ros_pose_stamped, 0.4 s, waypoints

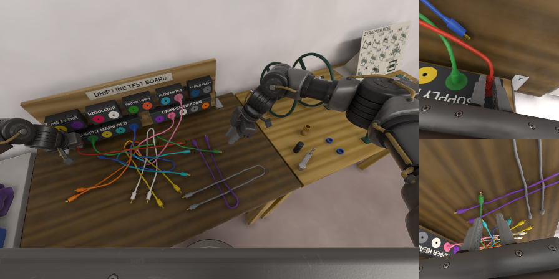R 549 -86 141, -7 41 -91, -98 -17 0, 28. L 555 575 73, 43 17 -89, -38 92 0, 14. Base. Head 0 54. Camera 119 -3 724, 59 0 -81, 0 -100 0
right_pose: {position: {x: 0.5491, y: -0.0858, z: 0.1410}, orientation: {x: -0.748, y: 0.628, z: 0.165, w: 0.139}}
right_gripper: {position: 0.0279}
left_pose: {position: {x: 0.5550, y: 0.5753, z: 0.0727}, orientation: {x: -0.188, y: 0.953, z: 0.046, w: 0.232}}
left_gripper: {position: 0.0140}
base: {forward: 0.0000, left: 0.0000, turn_left: 0.000}
head: {pan: -0.001, tilt: 0.948}

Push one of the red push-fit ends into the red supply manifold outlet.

right_pose: {position: {x: 0.5512, y: -0.0846, z: 0.1393}, orientation: {x: -0.748, y: 0.628, z: 0.165, w: 0.138}}
left_pose: {position: {x: 0.5703, y: 0.5813, z: 0.0723}, orientation: {x: -0.192, y: 0.948, z: 0.052, w: 0.250}}
left_gripper: {position: 0.0000}
